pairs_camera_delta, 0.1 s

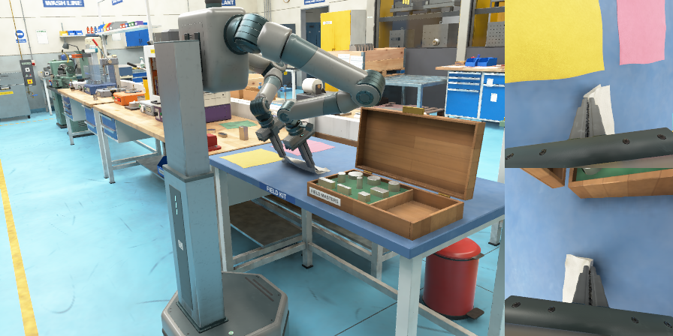R 244 -17 1751, 41 78 48, -74 59 -33, 2. L 137 -64 1921, 41 78 48, 74 -59 32, 3. Base. Camera 566, -5 -95 -30

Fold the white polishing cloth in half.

R: position x=-14 y=+17 z=-4 rotation rx=+2.9 ry=+1.1 rz=-4.2 grip=-2 | L: position x=-15 y=+16 z=-5 rotation rx=+2.4 ry=+1.1 rz=-4.1 grip=+2 | base forward=+0 left=+0 turn_left=+0.0
